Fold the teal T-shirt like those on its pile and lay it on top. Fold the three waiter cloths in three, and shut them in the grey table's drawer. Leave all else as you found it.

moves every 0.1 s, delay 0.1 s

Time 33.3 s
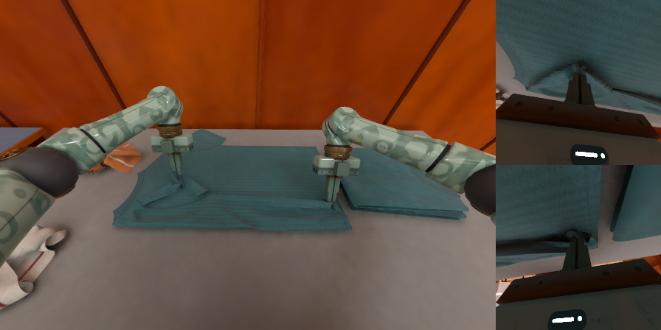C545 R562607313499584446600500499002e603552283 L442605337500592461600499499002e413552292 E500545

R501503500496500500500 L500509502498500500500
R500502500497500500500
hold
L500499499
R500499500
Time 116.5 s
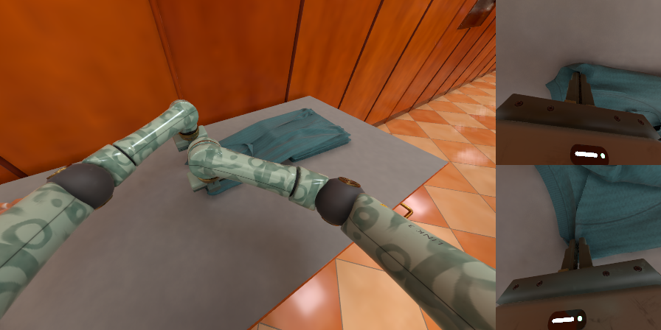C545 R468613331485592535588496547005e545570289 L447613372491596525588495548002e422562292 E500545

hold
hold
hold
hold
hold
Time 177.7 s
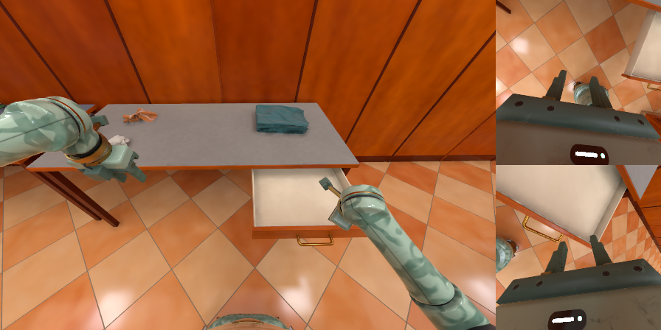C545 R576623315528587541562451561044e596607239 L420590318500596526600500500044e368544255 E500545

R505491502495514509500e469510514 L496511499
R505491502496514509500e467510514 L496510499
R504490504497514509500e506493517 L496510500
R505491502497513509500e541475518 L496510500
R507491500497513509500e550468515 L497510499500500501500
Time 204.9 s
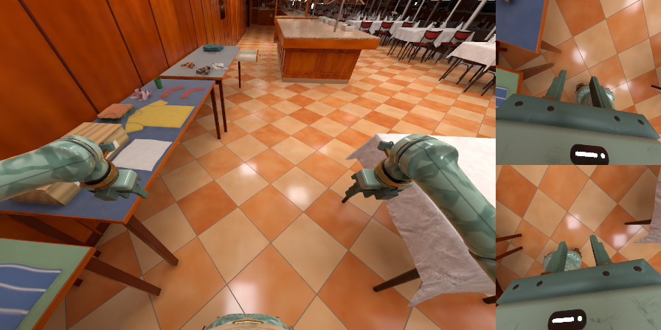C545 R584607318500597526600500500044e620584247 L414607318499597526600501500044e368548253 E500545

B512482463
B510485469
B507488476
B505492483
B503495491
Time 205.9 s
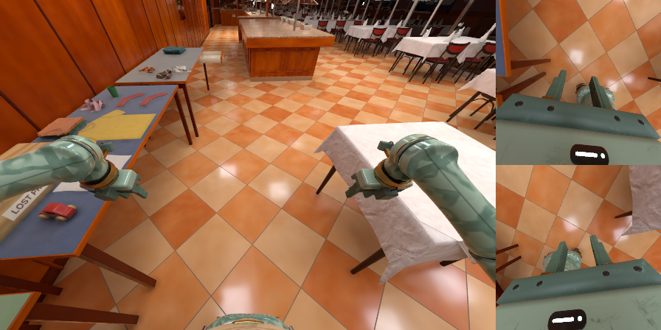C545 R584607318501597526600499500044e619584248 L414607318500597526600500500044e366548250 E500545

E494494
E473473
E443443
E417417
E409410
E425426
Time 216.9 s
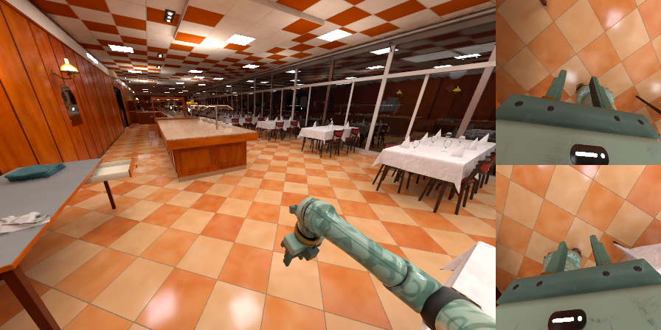C520 R536619342489597524590499543044e597596295 L382619269488597523590500543044e367560188 E475520

B518500500
B517500500
B517500500
B516500500
B515500500
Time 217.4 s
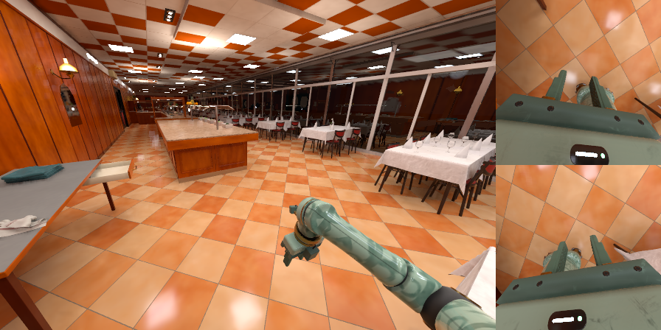C520 R536619342489597524590499543044e597596295 L382619269488597523590500543044e367561188 E475520

B514500500
B513500500
B512500500
B511500500
B511500500
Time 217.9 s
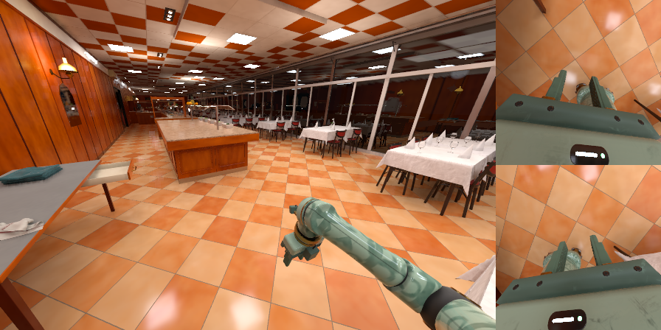C520 R536619342489597524590499543044e597596295 L382619269488597523590500543044e368560188 E475520

B510500500
B509500500
B508500500
B507500500
B506500500
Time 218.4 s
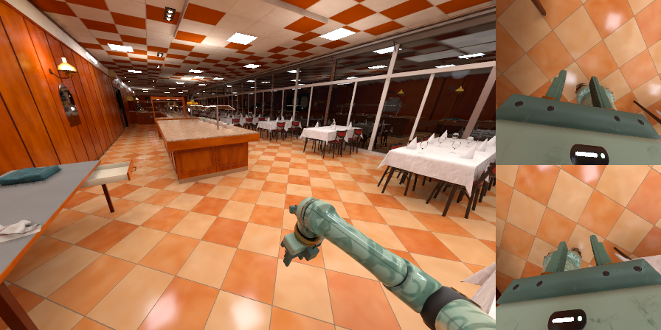C520 R536619342489597524590499543044e597596294 L382619269488597523590500543044e368561187 E475520

B505500500
B504500500
B503500500
hold
B501500500
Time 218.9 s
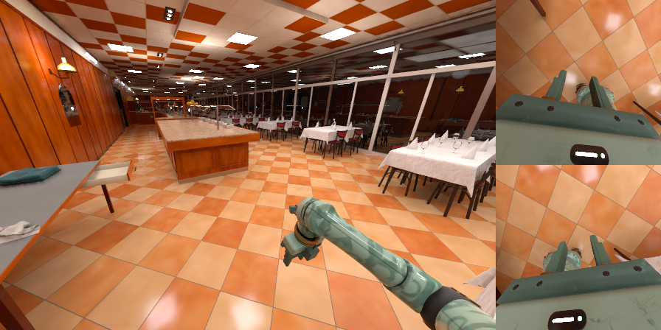C520 R536619342489597524590499543044e597596294 L382619269488597523590500543044e368561187 E475520

hold
B501500500
B502500500
B504500500
B505500500
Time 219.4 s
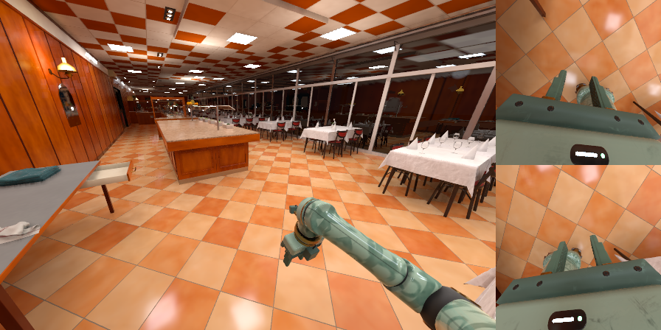C520 R536619342489597524590499543044e597596295 L382619269488597523590500543044e368561188 E475520

B506500500
B508500500
B509500500
B510500500
B511500500
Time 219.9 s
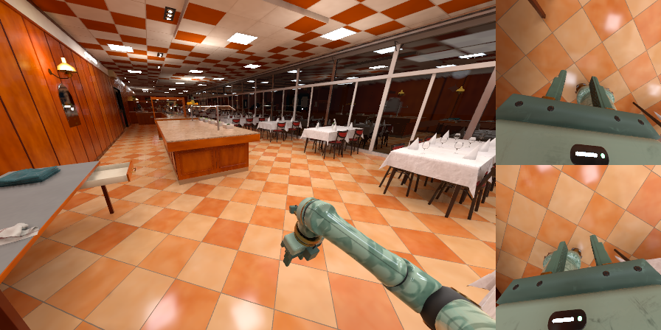C520 R536619342489597524590499543044e597596294 L382619269488597523590500543044e368561187 E475520

B513500500
B514500500
B515500500
B516500500
B518500500
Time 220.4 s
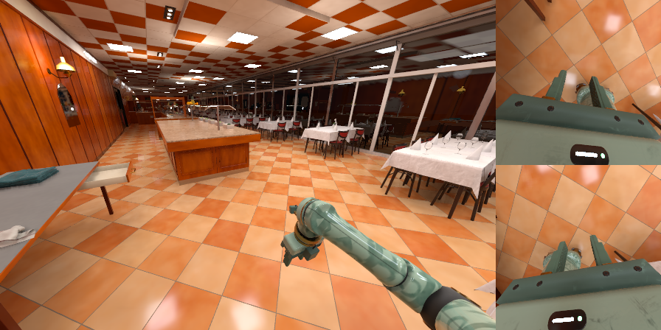C520 R536619342489597524590499543044e597596295 L382619269488597523590500543044e367560188 E475520

B519500499
B520500499
B521500500
B522500500
B523500500
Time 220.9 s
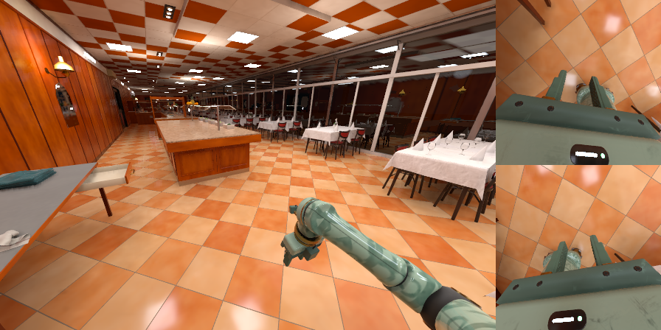C520 R536619342489597524590499543044e597596295 L382619269488597523590500543044e367561189 E475520

B524500500
B525500500
B526500499
B526500499
B527500500
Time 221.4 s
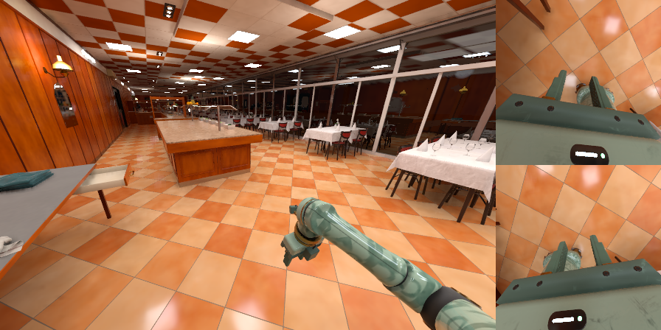C520 R536619342489597524590499543044e597596296 L382619269488597523590500543044e367561189 E475520

B528500500
B530500500
B530500499
B531500499
B531500499
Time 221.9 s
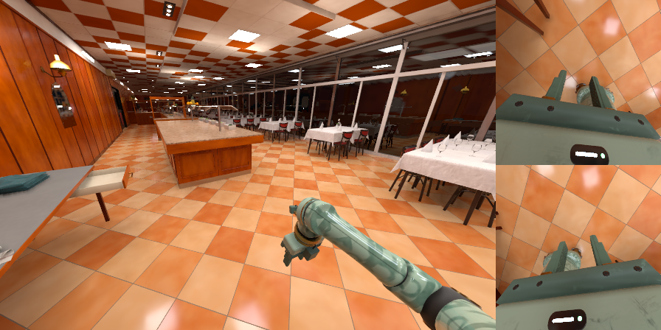C520 R536619342490597524590499543044e597596296 L382619269488597523590500543044e367561189 E475520

B532500500
B532500500
B532500500
B533500500
B534500500
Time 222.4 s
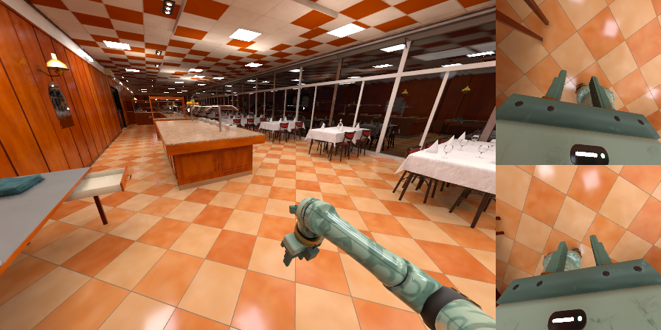C520 R536619342489597524590499543044e596596296 L382619269488597523590500543044e367560189 E475520

B534500499
B534500499
B534500499
B535500500
B535500500
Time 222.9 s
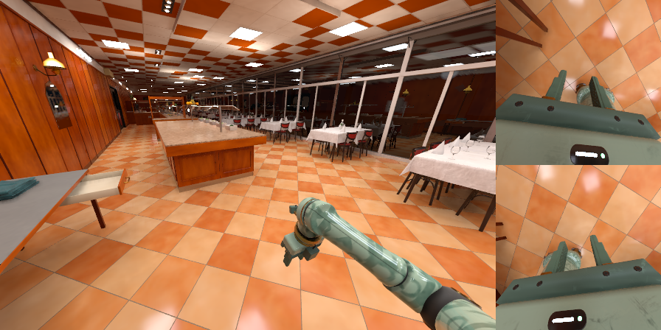C520 R536619342489597524590499543044e596596296 L382619269488597523590500543044e367561189 E475520

B535500500
B534500499
B535500499
B535500500
B535500500
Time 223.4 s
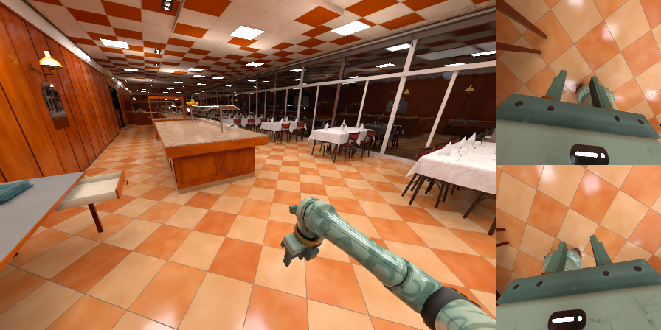C520 R536619342489597524590499543044e596596296 L382619269488596523590500543044e367561189 E475520

B534500500
B534500499
B534500499
B534500499
B533500500
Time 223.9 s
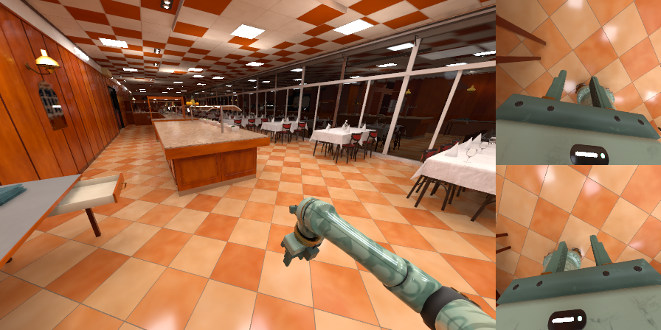C520 R536619342489597524590499543044e596596296 L382619269488597523590500543044e367561189 E475520

B532500500
B532500500
B532500500
B531500499
B531500499
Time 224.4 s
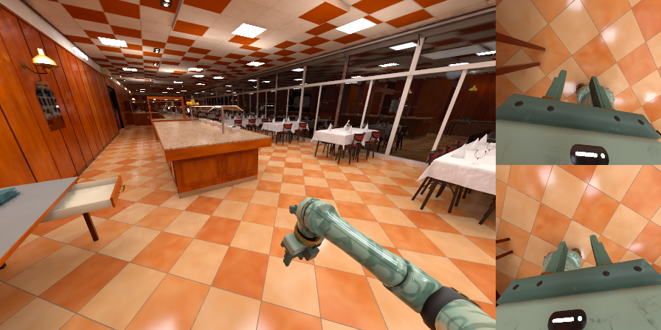C520 R536619342489597524590499543044e597596296 L382619269488597523590500543044e367561189 E475520

B530500500
B529500500
B528500500
B528500499
B527500500
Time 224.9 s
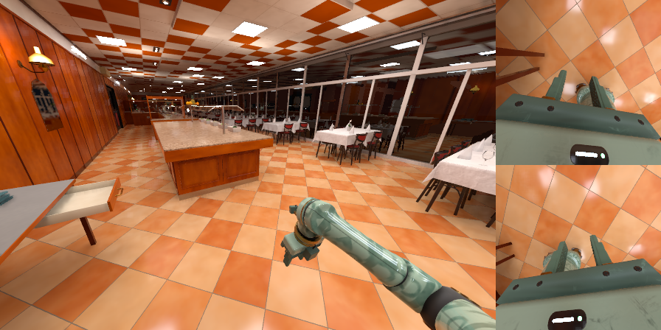C520 R536619342489597524590499543044e597596296 L382619269488597523590500543044e367561189 E475520

B526500500
B525500500
B524500499
B523500499
B522500500
